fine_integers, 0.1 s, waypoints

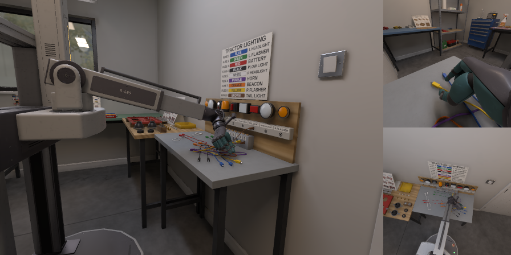R 708 -73 825, 38 -50 -78, -72 -69 9, 10, tips 15 27 122, 15 69 123, 6 36 86, -9 32 78, -18 32 70. Base. Camera 334 -853 1074, 23 96 -17, 97 -23 2
70750,-7282,82477,24789,-10199,8168,1022,1499,2707,12161,1498,6851,12278,631,3608,8633,-864,3166,7822,-1797,3200,6996,0,0,0

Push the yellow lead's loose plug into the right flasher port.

71235,-8474,82144,24905,-10051,8144,1006,1509,2691,12164,1516,6891,12291,626,3608,8642,-833,3154,7734,-1776,3224,7067,34,-16,2
